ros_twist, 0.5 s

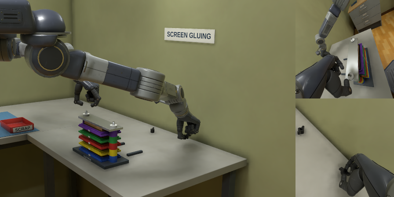R 713 -100 29, 0 0 -100, 98 20 0, 5, tips 18 33 106, 18 60 108, 6 44 65, -9 41 58, -22 41 52. L 367 95 173, 0 0 -100, -51 86 0, 20, tips 17 -23 106, 17 -71 108, 6 -44 74, -10 -41 65, -22 -39 59. Base. Camera -307 -1133 500, 61 77 -20, 79 -62 2

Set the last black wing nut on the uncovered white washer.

right_twist: {linear: {x: -0.053, y: -0.003, z: 0.033}, angular: {x: 0.00, y: 0.00, z: 0.13}}
right_gripper: {position: 0.000}
right_thumb: {thumb_x: 0.000, thumb_y: 0.000, thumb_z: 0.000}
right_index: {index_x: 0.000, index_y: 0.000, index_z: 0.000}
right_middle: {middle_x: 0.000, middle_y: 0.000, middle_z: 0.000}
right_ring: {ring_x: -0.002, ring_y: 0.004, ring_z: -0.002}
right_little: {little_x: 0.000, little_y: 0.000, little_z: 0.000}
left_twist: {linear: {x: 0.061, y: 0.019, z: -0.007}, angular: {x: 0.00, y: 0.00, z: 0.09}}
left_gripper: {position: 0.015}
left_thumb: {thumb_x: 0.000, thumb_y: -0.007, thumb_z: 0.000}
left_index: {index_x: 0.002, index_y: 0.008, index_z: -0.001}
left_middle: {middle_x: 0.000, middle_y: 0.000, middle_z: 0.000}
left_ring: {ring_x: 0.000, ring_y: 0.000, ring_z: 0.000}
left_little: {little_x: 0.000, little_y: 0.000, little_z: 0.000}
cmd_vel: {linear: {x: 0.000, y: 0.000}, angular: {z: 0.000}}
